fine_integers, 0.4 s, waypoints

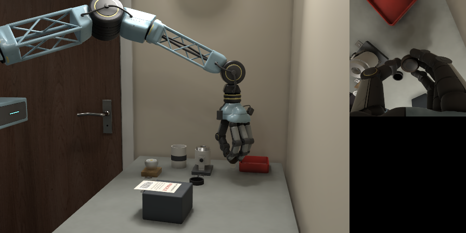R 870 334 938, 2 -3 -100, 67 -74 3, 42, tips 0 -28 174, 30 13 175, 0 38 179, -30 20 176. Camera 858 -1002 1272, -14 98 -15, 99 14 0
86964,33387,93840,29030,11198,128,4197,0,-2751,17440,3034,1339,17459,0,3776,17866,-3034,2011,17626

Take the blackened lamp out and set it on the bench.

88906,31915,89461,29153,10807,250,2752,0,759,15835,3034,465,17146,0,486,16867,-3034,322,16989
